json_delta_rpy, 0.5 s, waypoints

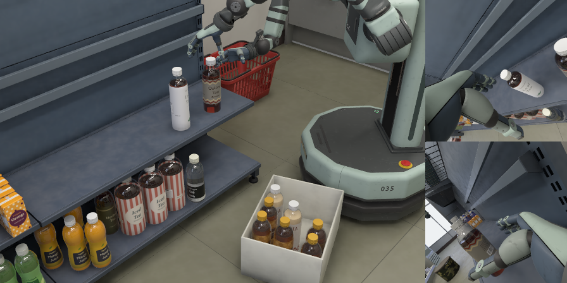R 543 -113 537, 22 98 -1, 98 -22 0, 81, tips 13 -11 103, 17 89 104, 4 89 105, -10 90 102. L 625 161 688, 4 6 -100, -96 29 -3, 81, tips 13 11 103, 18 -89 104, 3 -89 105, -10 -90 103. Camera 599 1616 1350, 1 -83 -56, -100 1 -3

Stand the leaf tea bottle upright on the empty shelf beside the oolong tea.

{"done": true}
